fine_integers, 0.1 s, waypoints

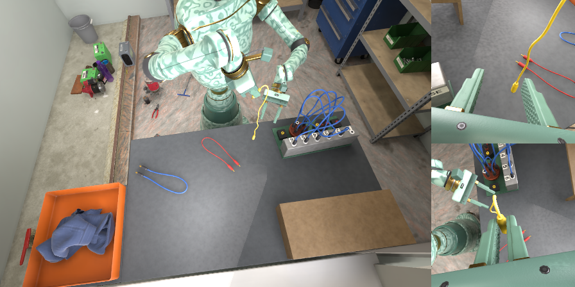R 535 -220 500, 19 44 -88, 91 -42 -1, 11. L 516 -86 195, 42 -73 -54, -87 -49 0, 50. Base. Camera 841 -555 1028, -40 22 -89, 60 80 -7
53497,-21961,49960,-23630,-15044,-5988,1087,51601,-8612,19495,20725,-12074,11402,5043,0,0,0

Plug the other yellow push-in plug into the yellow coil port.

53432,-22066,49942,-23560,-15136,-6040,42,51603,-8597,19584,20728,-12075,11415,5043,-21,6,-10
